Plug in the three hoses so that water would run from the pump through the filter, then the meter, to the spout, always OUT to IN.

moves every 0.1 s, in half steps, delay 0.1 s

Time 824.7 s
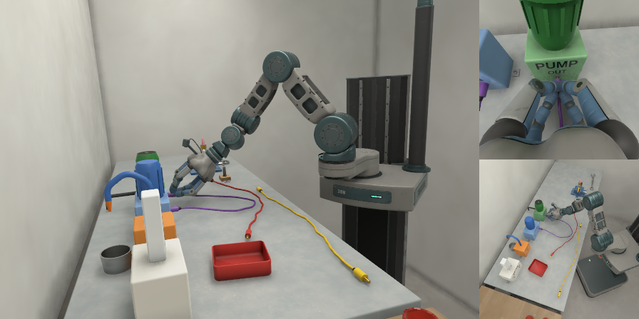C513 R441587533422561486530556577004t500491659i510500659m500514656r484500656e532491531

R460496485
R458500483
R472510488t500509496i487500494m500492497r508500497
Rt500509495i487500493m500491496r510500496
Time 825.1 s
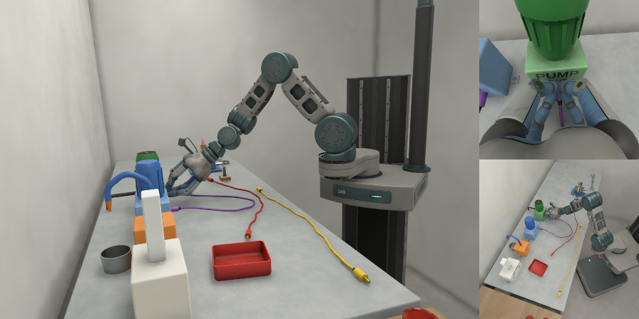C513 R437585532421560487530556577005t500492658i509500658m500516657r483500657e531492530

Ri486500492m500490495r511500495
R481508489t500510494i485500491m500489494r512500494
R490508493t500511494i483500491m500487494r514500494
R501508498t500512493i482500490m500486493r515500493
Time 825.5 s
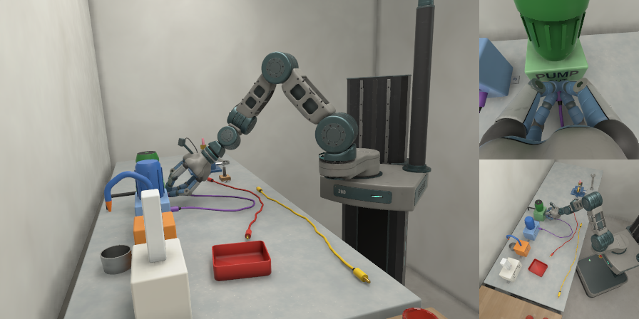C513 R437585532421560487529556577005t500492658i509500658m500516656r483500657e531492530

R509508501t500513493i481500489m500485493r516500493
R515508503i479500488m500484492r517500492
R517508504t500514492i478500487m500483491r518500490
R517508504t500515491i477500486m500482490r519500489
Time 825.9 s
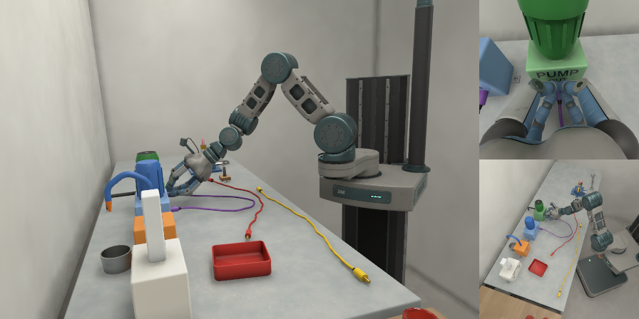C513 R438585532420558486528557577005t500492658i510500659m500515657r483500657e532492531

R514508505t500516491i476500485m500481489r521500488
Rt500517490i475500484m500480488
Ri474500483m500479487r523500487
Rt500511493i482500489m500486492r515500492
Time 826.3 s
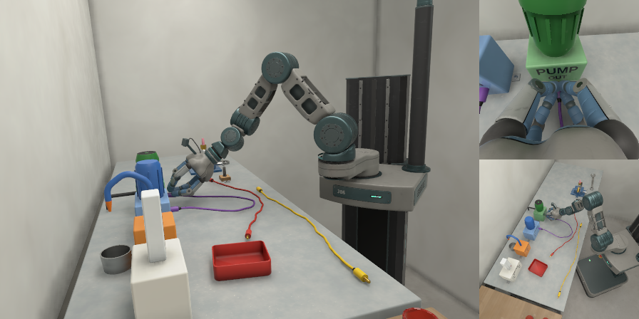C513 R439586532420558486528557577004t500492658i510500659m500515657r483500657e532492531

Rt500505497i492500495m500495498r506500497
Rt500504498i494500497m500497499r505500498
Rt500504498
hold
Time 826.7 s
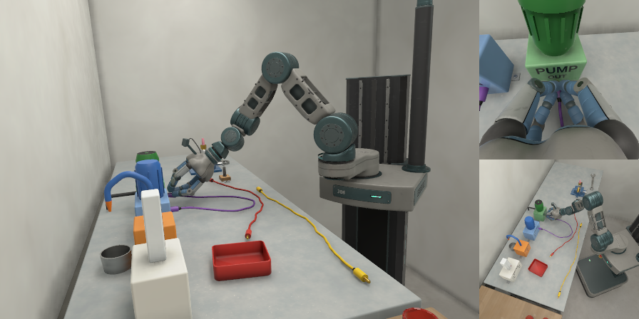C513 R439586533420558486528557577006t500491658i511500659m500515657r483500658e532492531

R506504502t500502498i496500497m500498499r504500498
R508500503t500494499i504500498m500501500r500500499
R508496503t500487499i511500498m500505500r497500499
R508492503i510500499m500503500r499500500
R508490503t500489500i512500500m500509500r493500500
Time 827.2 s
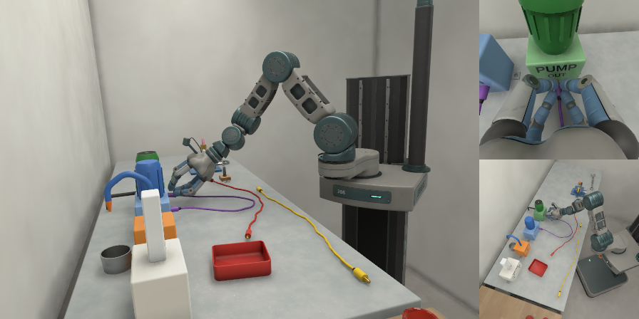C513 R440585533420559486529557577019t500480657i519500657m500518657r481500657e533491531

R509490501m500506500
R511492502i504500500
R509492501t500499500
R506494502
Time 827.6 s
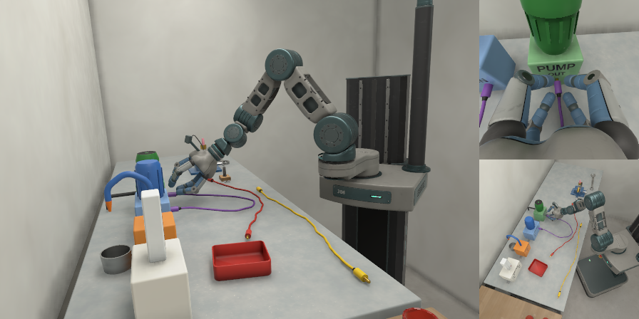C513 R442583534420559486529557577031t500474657i526500657m500524657r475500657e536489531

R504498501t500501500
Ri499500500
R502500501t500501500
hold
hold
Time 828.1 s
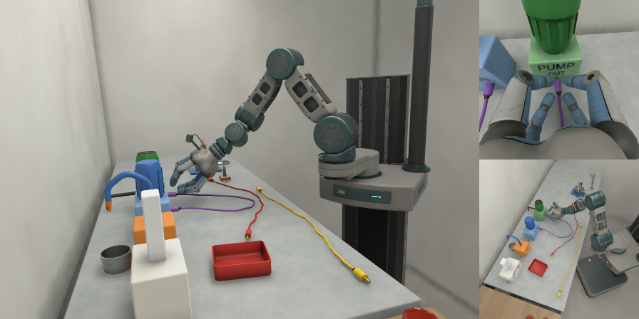C513 R443583534420559486529557577030t500475657i525500657m500524657r475500657e536489531

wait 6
R500502500500496500500
R500508500500492500500
R499514502500488500500
R497518501497486501500
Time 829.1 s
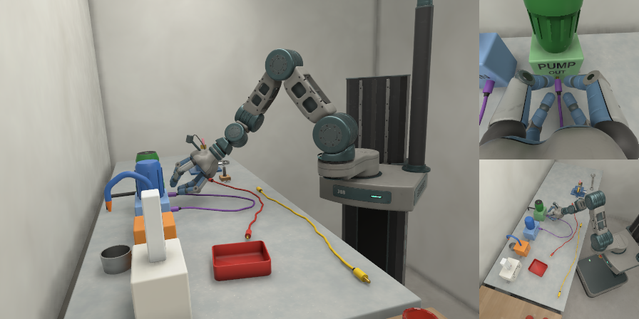C513 R443584534421559482525557579030t500475657i525500657m500524657r475500657e534490533

R496518499497488501500
R496516499
hold
hold
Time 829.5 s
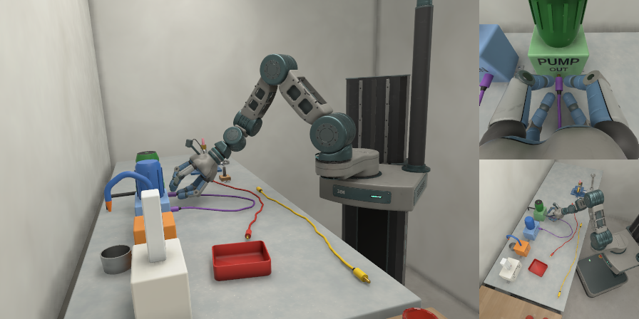C513 R442587533422559477520558579030t500475657i525500657m500524657r475500657e531493537

R500500500
Rt500504500i496500500m500496500r504500500
hold
R500500500t500504500i495500500
Rt500504500i495500500m500496500r504500500
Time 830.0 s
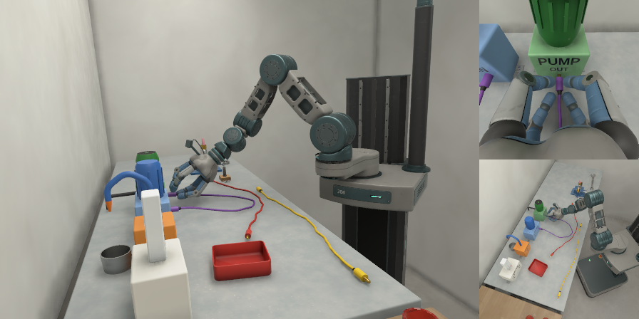C513 R442587533422559477521558579025t500478657i522500657m500522657r478500657e531493537

Rt500504500i495500500m500496500r504500500
Rt500504500i495500500m500496500r504500500
Rt500505500i495500500m500496500r504500500
Rt500505500i495500500m500501500r504500500
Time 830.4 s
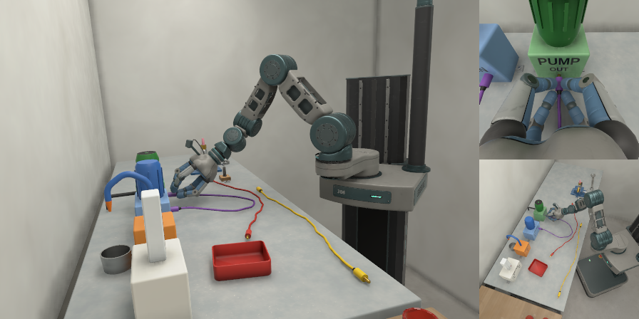C513 R442587533422559477521558579015t500483657i516500657m500518657r482500657e531493537

Rt500505500i495500500m500501500r499500500
Rt500505500i495500500r499500500
Rt500505500i495500500
Rt500505500i494500500
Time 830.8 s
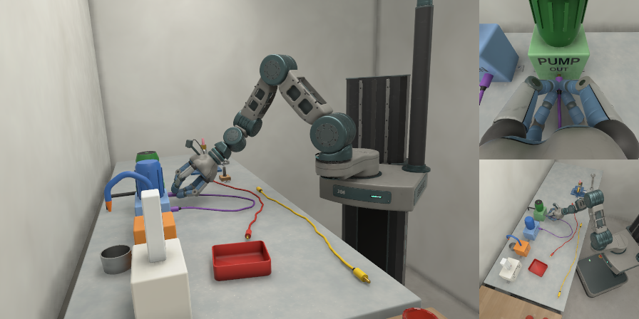C513 R442587533422559477521558579011t500489658i511500658m500519658r482500657e531493537

Rt500506499i493500499
Rt500508499i492500499
Rt500508495i488500493m500491496r508500496
hold
